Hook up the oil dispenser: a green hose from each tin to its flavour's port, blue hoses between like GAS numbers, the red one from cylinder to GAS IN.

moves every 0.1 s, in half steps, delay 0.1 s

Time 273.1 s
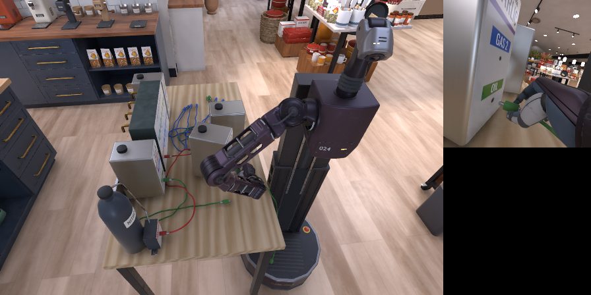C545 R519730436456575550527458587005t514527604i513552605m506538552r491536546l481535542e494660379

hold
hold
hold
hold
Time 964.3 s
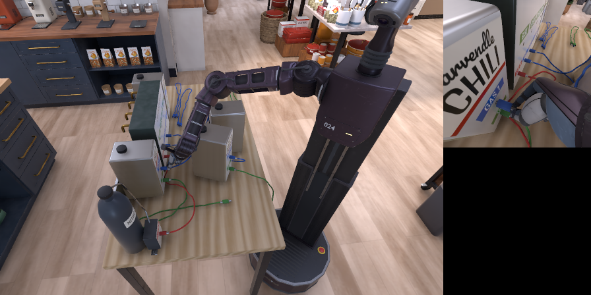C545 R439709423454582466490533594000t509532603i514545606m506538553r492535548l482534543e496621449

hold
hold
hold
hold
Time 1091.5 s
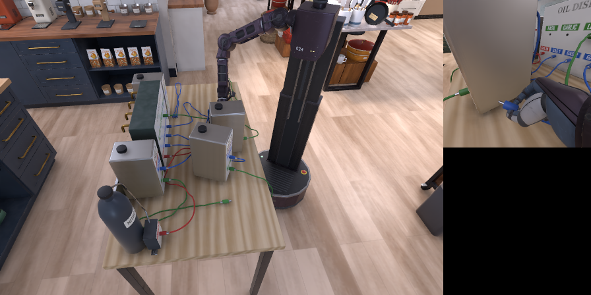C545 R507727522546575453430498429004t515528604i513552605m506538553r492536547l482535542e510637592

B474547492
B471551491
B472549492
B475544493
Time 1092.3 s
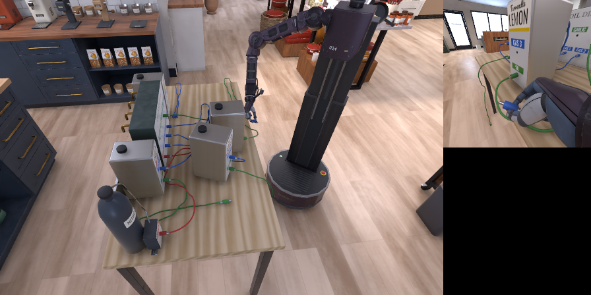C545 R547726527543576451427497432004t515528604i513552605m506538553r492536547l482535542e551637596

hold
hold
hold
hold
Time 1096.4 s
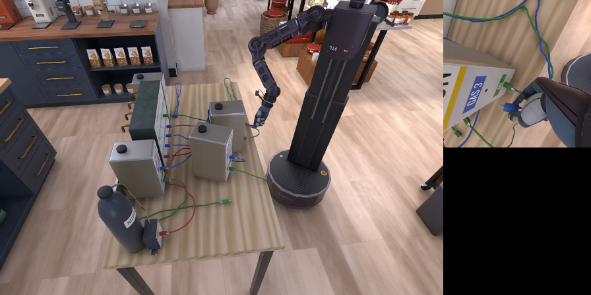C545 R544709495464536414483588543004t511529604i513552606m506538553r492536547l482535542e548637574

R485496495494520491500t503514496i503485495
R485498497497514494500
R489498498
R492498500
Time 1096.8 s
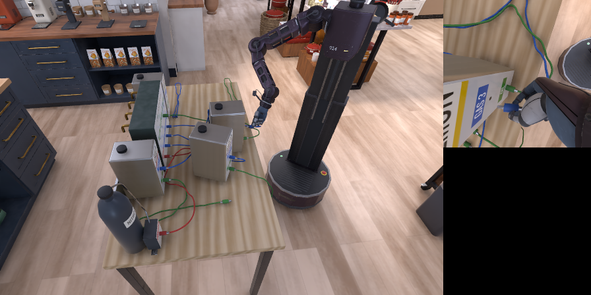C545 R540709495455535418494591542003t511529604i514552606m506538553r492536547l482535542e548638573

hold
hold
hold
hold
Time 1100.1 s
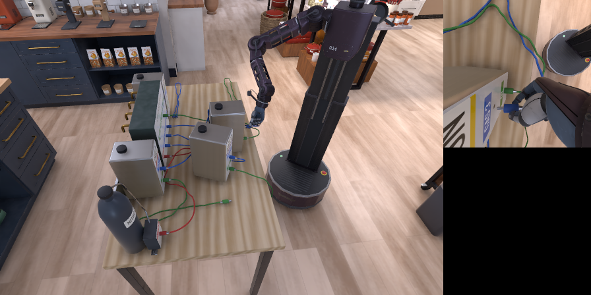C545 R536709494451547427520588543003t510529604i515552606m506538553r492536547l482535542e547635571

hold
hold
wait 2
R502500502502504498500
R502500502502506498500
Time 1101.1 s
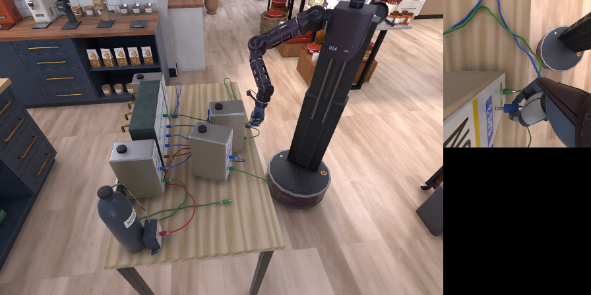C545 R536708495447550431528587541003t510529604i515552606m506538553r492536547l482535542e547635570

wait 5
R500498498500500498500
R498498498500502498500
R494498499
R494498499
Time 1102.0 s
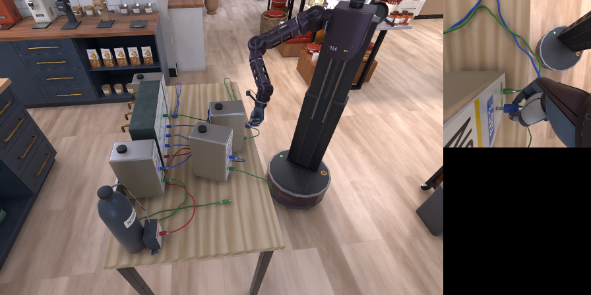C545 R535708494447550431529586541003t510529604i515552606m506538553r492536547l482535542e547635570

R493498497
R491500498
R489500498t504515494i501482493
R489498498t505518493i502479492
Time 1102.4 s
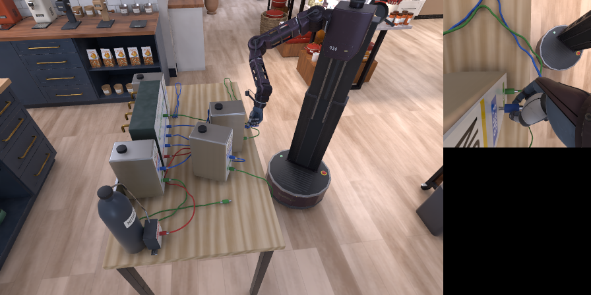C545 R534708494447550432530586541003t509530604i515552606m506538553r492536547l482535542e547634570

R490498500t506521492i503476490
Rt507524490i505474488
Rt508525488i505471485
Rt509527487i505468483
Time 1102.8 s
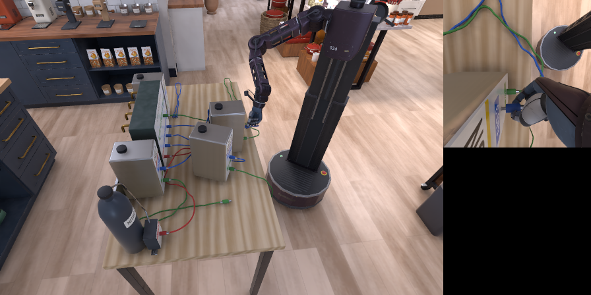C545 R533708494447550432530586541001t507532603i515553606m506538553r492536547l482535542e547634570

hold
R499496496
R501494496t510527486
R499494494
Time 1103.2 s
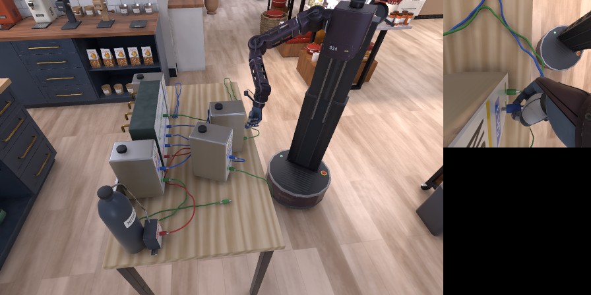C545 R533708494447551432530586541000t506532603i513552606m506538553r492536547l482535542e547634570

R495494495
R493494495
R489496496
R487496496
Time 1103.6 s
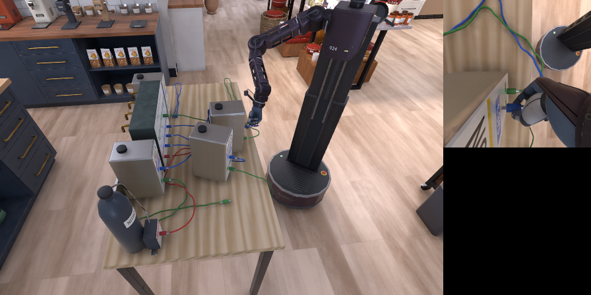C545 R533708494447551432530586541000t507533603i513553606m506538553r492536547l482535542e547634570

hold
hold
hold
R500500500t509523489i506470485m500500501r499500501l500500501
R504502501t507510496i503483493m500498503l501498502
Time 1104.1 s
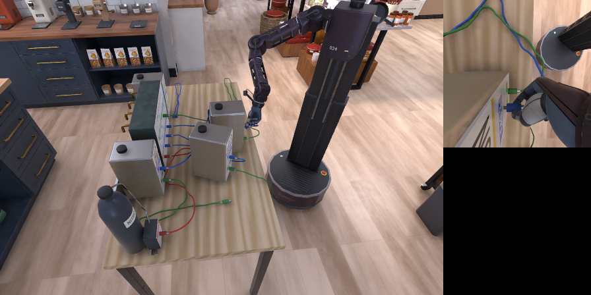C545 R532708494447551432530586541000t507533603i513553606m506538553r492536547l482535542e547634570

R504504501t506494501i501499499m499499505r500499505l501497505
R504502501t506488501i500505499m499499505r500498508l501498506
Rt506488502i499506500m500500504r500499508l500499505
Rt504490501i499505500m500500502
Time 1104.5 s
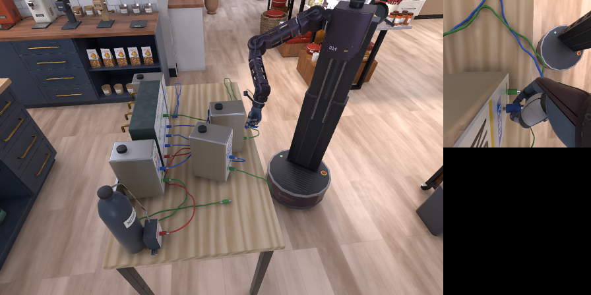C545 R532709494447550432530586541006t510527604i513555605m505537557r492534551l482533547e547634570

Rt501497500i499502500m500500502r500500504
R504500501m500500502l500500501
Rt499501500i500499500r500501503
Rt499501500m500500502
Rm500500502
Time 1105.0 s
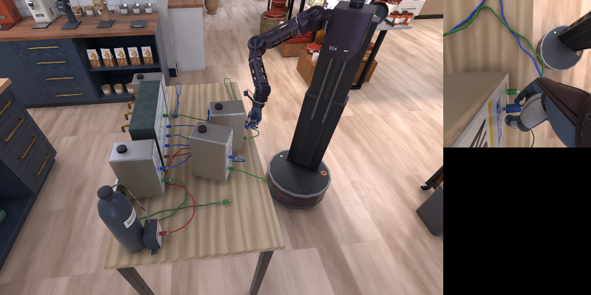C545 R532709494447550432530586541015t513520604i512559605m505536560r492533557l482533550e547634570

Rr500501500
hold
hold
Rr500500499
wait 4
R506502501500496508500r500501500
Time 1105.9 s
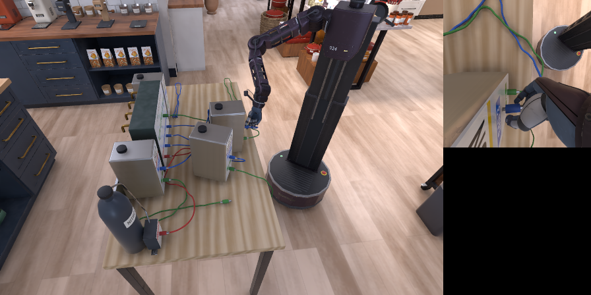C545 R533709494447550432530586541015t513520604i513559605m505536562r492534556l482533550e547634570

R511502502499494515500
R515504501498492521500
R517504503497490525500
R521506502497488527500
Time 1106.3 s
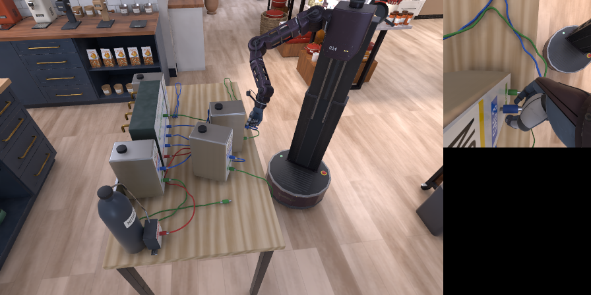C545 R534709495445544429518589541015t513520604i513559605m505536562r492534555l482533550e548636570

R519506503497488529500
R516504501497490525500
R513504502497492519500
R508502500498496511500
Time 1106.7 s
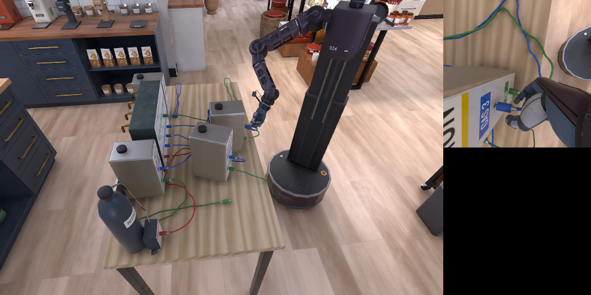C545 R537710495444533424499592540015t513520604i513559605m505536562r492534555l482533550e549639571

R506500499499498504500
Rr500499500
hold
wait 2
Rr500501500
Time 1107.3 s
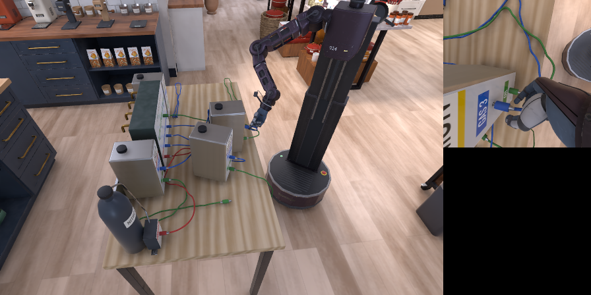C545 R538710495445531423496592539015t513520604i513559605m505536562r492533555l482533550e550640571

hold
R500498498
hold
hold
R502500500
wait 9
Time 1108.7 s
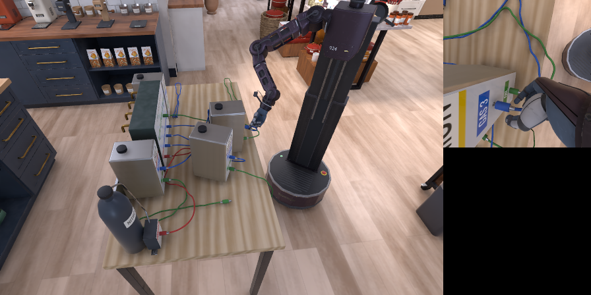C545 R538710495444531423496592539015t513520604i513559605m505536562r491534556l482533550e550640571

Rr499500501
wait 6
Rr501500500
hold
Rt500502500i500497500r501500499
Rt500504500i500495500
Rt500504500i500494500
Rt500504500i500494500
Rt500504500i501494500
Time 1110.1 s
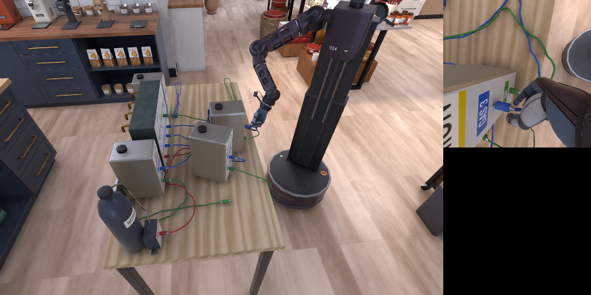C545 R538710495444531423496592539009t513524604i513554606m505536562r492534555l482533550e550640571

Ri501494500
Rt500504500i501494500
Rt500504500i501494500
Rt500504500i500499499
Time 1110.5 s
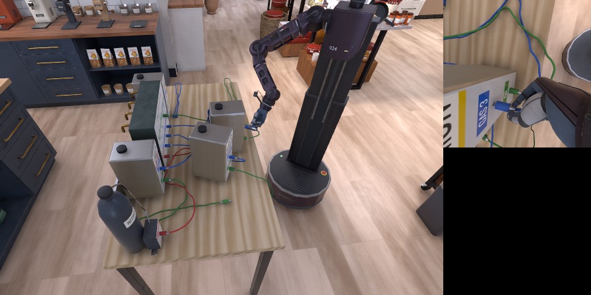C545 R538710495444531423496592539002t513528604i513548606m505536562r492534555l482533550e550640571

Rt500504500i500499499
Rt500502499i501494498
Rt501513495i503481494m500500499r500500499l501500499
Rt503523489i506471486m500500497r500500497l501500498
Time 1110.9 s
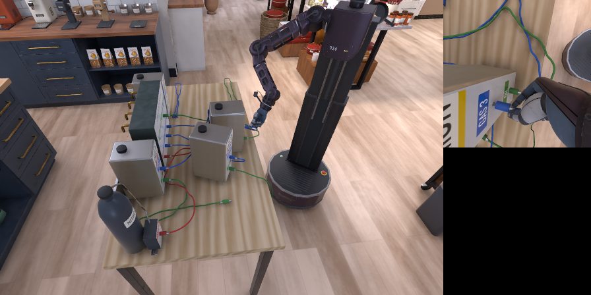C545 R538710495444531423496592539000t513530604i514548606m505536562r492534555l482533550e550640571

Rt504529485i507467481
Ri507467481m500500497l501500498
R498498498i507468481m500500497r500500498l500500498
R496498499r500500498
Rt504530485i507467481m500500497r499500498l500500498
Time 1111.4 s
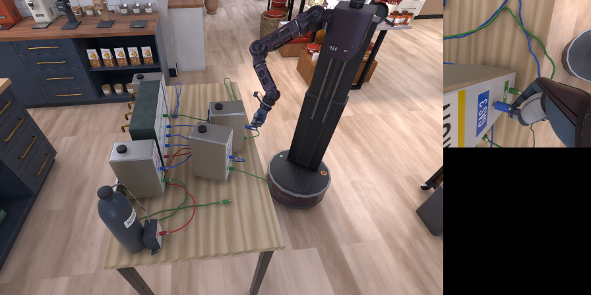C545 R538710495445531423496592539000t513531604i514545606m505537558r492534552l483533547e550640571

Rr499500498
hold
Ri507467480m500500498r500501498l500501498
hold
R494498499
R492496500m500501498r500501498l500501499
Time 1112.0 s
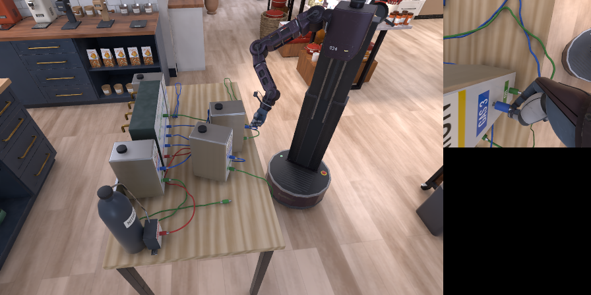C545 R538710495445531423496592539000t513530604i514545606m505537554r492534549l482534544e550640571

R488492500
R485492499
R483494497
R481496497
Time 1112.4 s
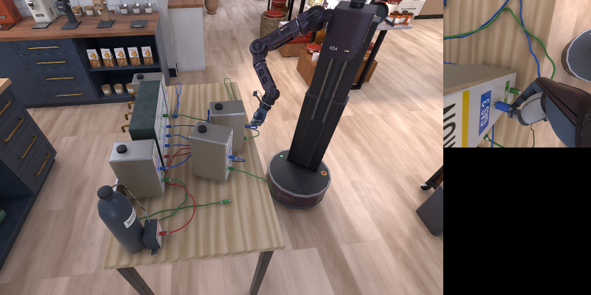C545 R537709495445531422496592539000t513530604i514545606m505538553r492535547l482534543e550640572

R479496496
R477496496
R477496494
R475494495
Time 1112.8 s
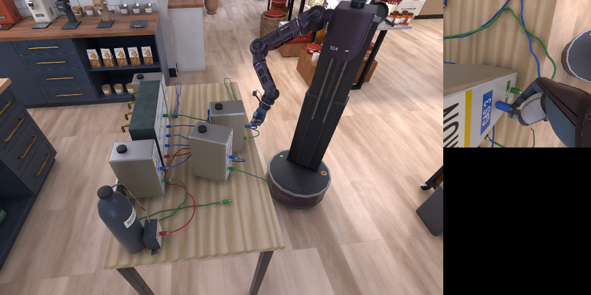C545 R537709495445531422496592539000t512530604i514545606m505538553r492535547l482534543e549639572

R475494495
R475494495
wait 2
R479498496
R483500497
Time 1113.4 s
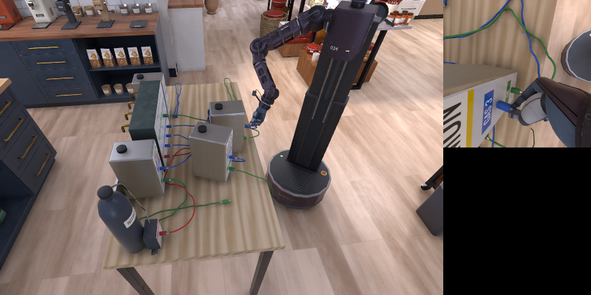C545 R536708495446532422497592540000t511531604i513546606m505538553r492535547l482534543e549639572

R481500497
hold
R485498497
R483498497
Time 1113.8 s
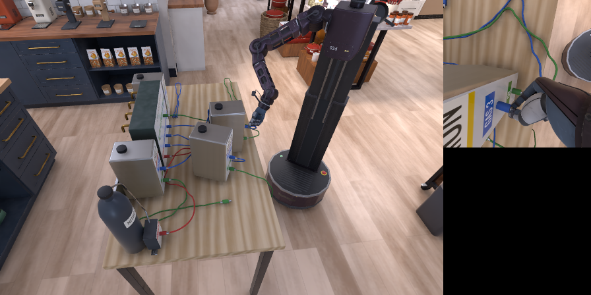C545 R535709495445531422496592539000t512531604i514545606m505538553r492535547l482534543e549639572

R481496496
R481494496
hold
hold
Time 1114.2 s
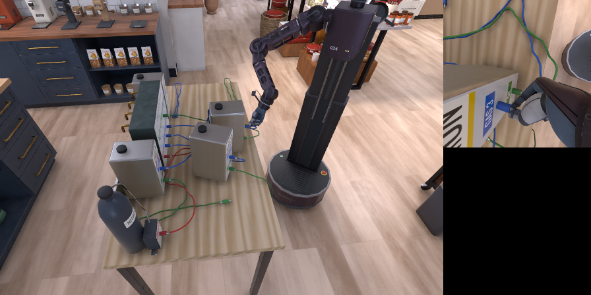C545 R535709495445531422496592540000t511531604i514546606m505538553r492535547l482534543e549639572

R489496496
R499498496
R508498498
R512500500
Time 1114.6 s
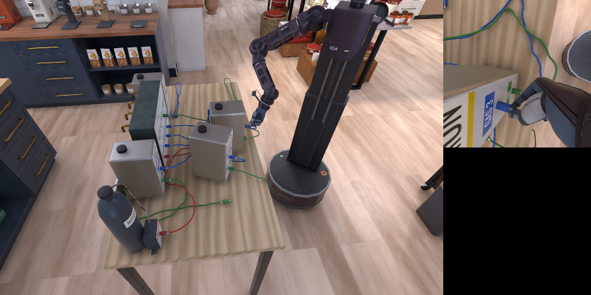C545 R536709495445531423496592539000t512531604i514546606m505538553r492535547l482534543e549639572

hold
R504498499
R500496498
R496496499i507467480r500501500
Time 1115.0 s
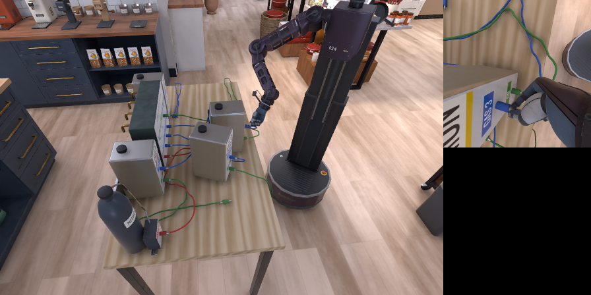C545 R536709495444531423496592539000t512531604i514545606m505538553r492535547l482534543e549640572

Rt503521491i504476488m500500502r500500501l500500501
R500498498t502503498i501496497m500500505r500499505l501498502
R502498500t501491500i499511499m500499509l500499504
R504498499t501488501i499513499
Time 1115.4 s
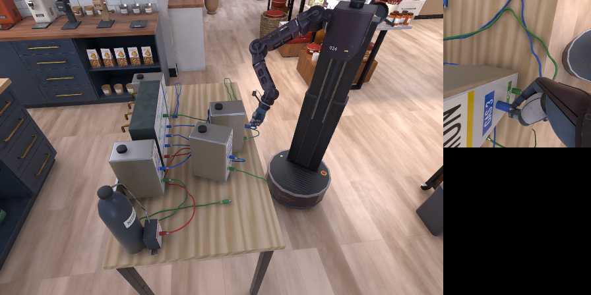C545 R536709495445531423496592539000t512531604i514547606m505537556r492534550l482533545e549639572

Rt501487501i499513499r500500503l500500502
R508500500t500494501i499507500r500500504l500500501
R509498504t500499500i500502500m500500501r500500504l500500501
R510496508i500499501r500500505l500500501
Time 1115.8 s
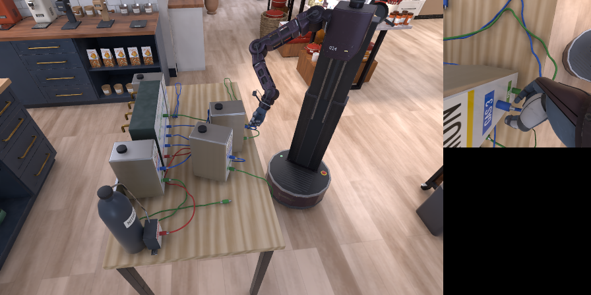C545 R536709495444531423496592539017t513519605i513560605m505537562r492534554l482533547e549639571

R511494514i500499500r500500504l500500501
R516490519500498500500i500499500l501500501
R521482524500494500500l501500502
R525474526500488498500r500500498
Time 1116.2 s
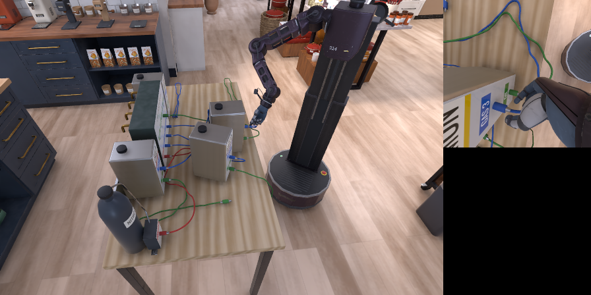C545 R539707498445531422495592539015t513520605i513559605m506537562r492534558l482533549e549639574

R533466522499484496500r500500498
R537460513501478496500
R545456500506474497500r500500499
R548454487510470498500r500500499
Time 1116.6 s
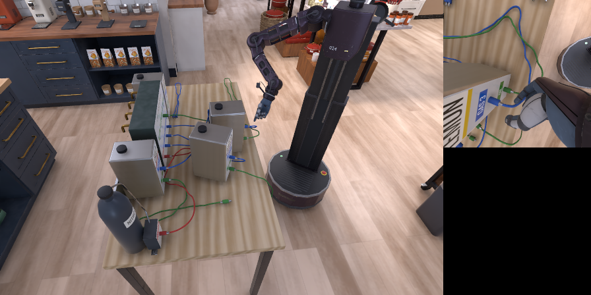C545 R545700502456533416493592539015t513520605i513559605m506537562r492534557l482533550e547634580

R551452468512466500500
R551452456515466501500
R547460448515470503500
R543468447515474505500
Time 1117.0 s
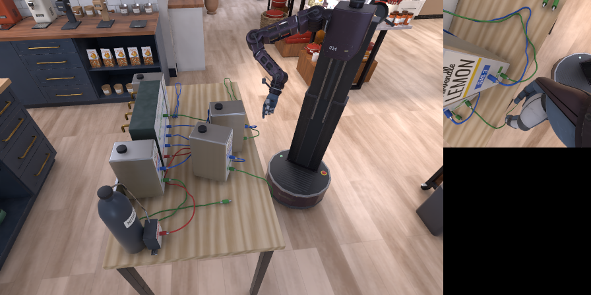C545 R556691495476540412483588545015t513520605i513559605m506537562r492534556l482533550e545629577

R535476450513480506500
R531480457511486506500
R523486471509490504500
R517490481507492503500
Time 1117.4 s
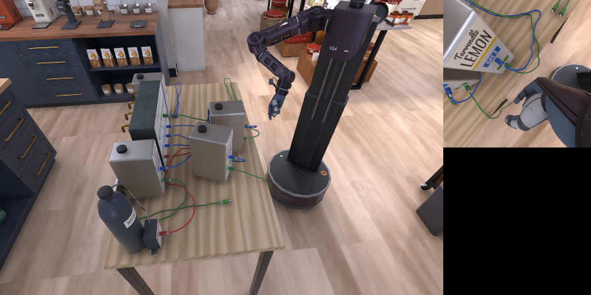C545 R563687486486548413474583550015t513520605i513559605m506537562r492534556l482533550e545628566

hold
R504498497
hold
hold
hold
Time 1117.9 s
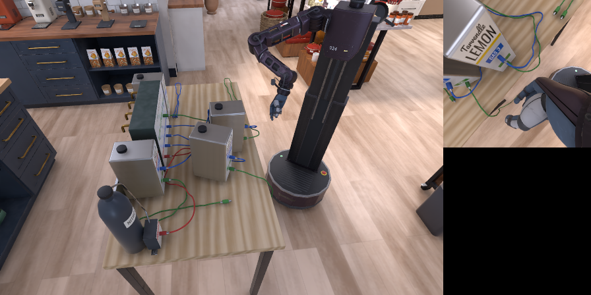C545 R564686484488549414472582551015t513520605i513559605m506537562r492534556l482533550e545628563

B503504499
B509511497
R506500497500500502500 B515519495
B520526494
